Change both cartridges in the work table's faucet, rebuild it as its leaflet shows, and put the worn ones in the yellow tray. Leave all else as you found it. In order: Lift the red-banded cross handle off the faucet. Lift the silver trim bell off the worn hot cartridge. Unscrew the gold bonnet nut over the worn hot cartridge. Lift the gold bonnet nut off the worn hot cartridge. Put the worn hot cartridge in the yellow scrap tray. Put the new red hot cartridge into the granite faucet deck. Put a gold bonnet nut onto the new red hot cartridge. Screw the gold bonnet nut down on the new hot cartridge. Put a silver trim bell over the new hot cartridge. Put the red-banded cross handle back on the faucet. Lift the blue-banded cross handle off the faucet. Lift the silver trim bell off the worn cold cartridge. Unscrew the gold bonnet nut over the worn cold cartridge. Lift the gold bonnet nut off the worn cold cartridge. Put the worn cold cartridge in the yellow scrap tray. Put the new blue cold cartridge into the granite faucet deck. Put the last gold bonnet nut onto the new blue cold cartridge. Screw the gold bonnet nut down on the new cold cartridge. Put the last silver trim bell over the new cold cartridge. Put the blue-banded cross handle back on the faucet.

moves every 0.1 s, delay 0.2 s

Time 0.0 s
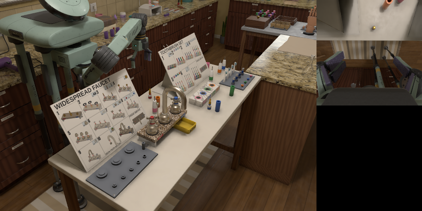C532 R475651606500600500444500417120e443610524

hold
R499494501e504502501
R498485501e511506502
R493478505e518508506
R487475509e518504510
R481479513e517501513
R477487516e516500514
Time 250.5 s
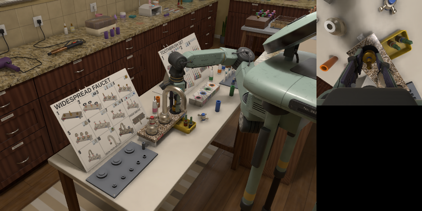C532 R522679538500600500526500404034e605629570

R500500499500549500500e499502501
R500500499500540500500
R500500499500528500500e500500500
R500500499500520500500e497509504
R500500499500519500500
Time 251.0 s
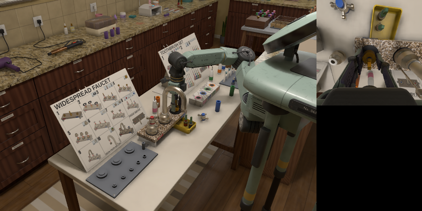C532 R522679538500600500442500418034e606628570

R500500499500519500500
R500500499500519500500
R500500499500519500500e500497499
R500500499500519500500e497509504
R500500499500518500500e497509504
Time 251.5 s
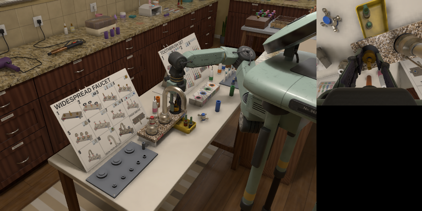C532 R522679538500600500417500445034e606627570

R500500499500518500500
R500500499500519500500
R500500499500519500500e500498499
R500500499500515500500e498505502
R500500500500499500500e500500500
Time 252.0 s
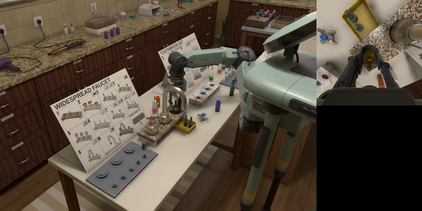C532 R522679538500600500403500477034e606628570

hold
hold
hold
hold
R500500500500499500534
hold
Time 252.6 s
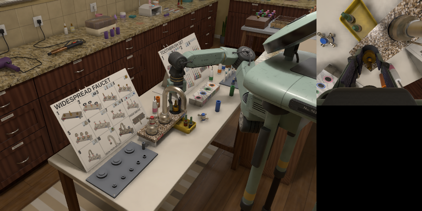C532 R522679538500600500403500477034e606628570

hold
hold
hold
hold
hold
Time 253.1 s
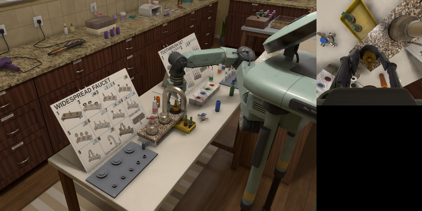C532 R522679538500600500403500476067e606628570

R500493500
R500482500
R500473500
R500467500
R501468503500502500500
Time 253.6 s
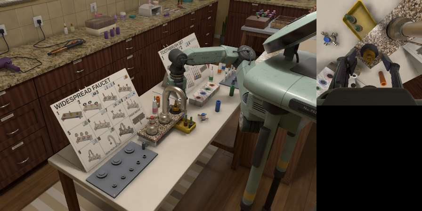C532 R522672539500600500403500476068e606625569

R502472508500504500500
R505480519500507499500
R508489532500511499500
R511500543500515500500
R513510549500518500500e521510503
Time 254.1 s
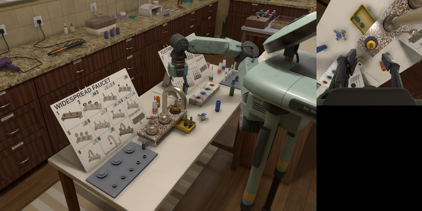C532 R523659544500600500401500484068e607620566

R512522544500519500500
R509533535501518500500
R506537523501515500500
R503536512501512500500
R501530505500508500500
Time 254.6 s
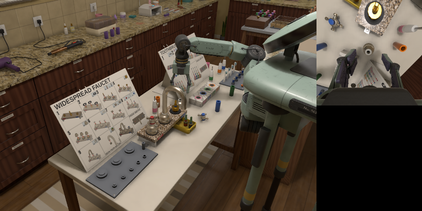C532 R529670567500600500401500517068e617625567

R500519502500504500500
R501510500500502500500
hold
R500500500
hold
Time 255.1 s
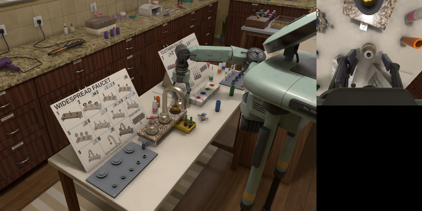C532 R530681569500600499404500528068e620629569

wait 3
R500509500
R501518499501500500500
R501523499
R500523499
R500520500
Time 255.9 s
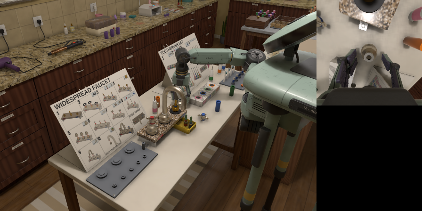C532 R530686568500600500404500528068e620631569

R500513500
hold
hold
R500500500
hold
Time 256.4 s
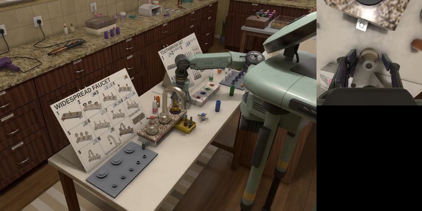C532 R530694568500600500404500528068e620634570

R500500500500500500474
hold
hold
hold
hold
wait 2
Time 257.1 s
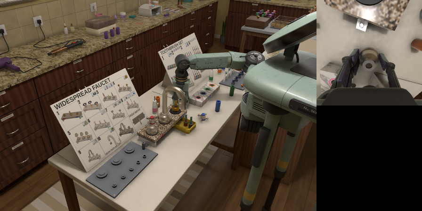C532 R530694568500600500404500528053e620634570

hold
R500499500
R500492500e501500500
R500483500
R500473499
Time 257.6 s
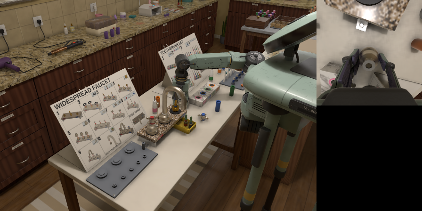C532 R530694568500600500404500528052e620634570

R500464499
R499459496
R498459492
R496461486
R494462481e491486495
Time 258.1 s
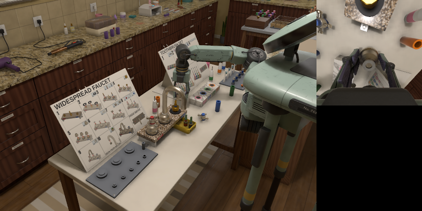C532 R530676567500600500404500528052e619626567

R493470474e486497501
R491477469e484499502
R490486465499500500500e484494499
R490494463e484493498
R490501465e481504504
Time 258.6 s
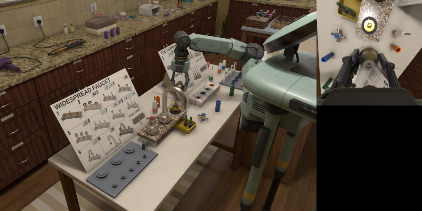C532 R526660556500600501404500528052e613622566

R492507471e482511507
R495514482e489509505
R497517491e496507503
R499516495
R500513499
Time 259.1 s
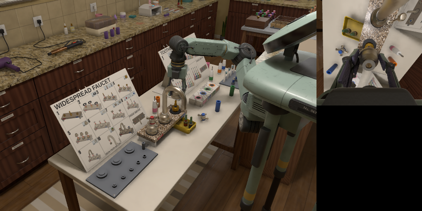C532 R522663539500600500404500528052e605624568

R500506500
hold
hold
hold
hold
